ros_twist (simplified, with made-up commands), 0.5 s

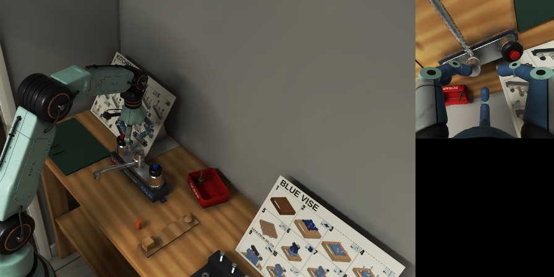R 482 111 174, 0 0 -100, 81 59 0, 49, tips 0 -32 133, 28 16 133, -28 16 133. Base. Camera -189 -810 1125, 59 50 -63, 71 -70 11

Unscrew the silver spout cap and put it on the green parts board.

twist: {linear: {x: -0.003, y: -0.055, z: -0.080}, angular: {x: 0.00, y: 0.00, z: -0.64}}
gripper: {position: 0.049}
thumb: {thumb_x: 0.000, thumb_y: 0.000, thumb_z: 0.000}
index: {index_x: 0.000, index_y: 0.000, index_z: 0.000}
middle: {middle_x: 0.000, middle_y: 0.000, middle_z: 0.000}
cmd_vel: {linear: {x: 0.000, y: 0.000}, angular: {z: 0.000}}
